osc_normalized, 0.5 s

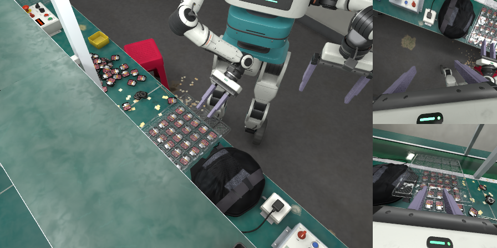R 484 -99 132, 76 -36 -55, -42 -91 2, 52. L 470 277 401, 0 0 -100, 0 -100 0, 128. Camera 1148 64 1086, -51 -19 -84, -35 94 0

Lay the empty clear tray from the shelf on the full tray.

[-0.108, -0.196, -0.489, 0.005, -0.038, 0.013, 0.24, 0.000, 0.000, 0.000, 0.000, 0.000, 0.000, -1.00]
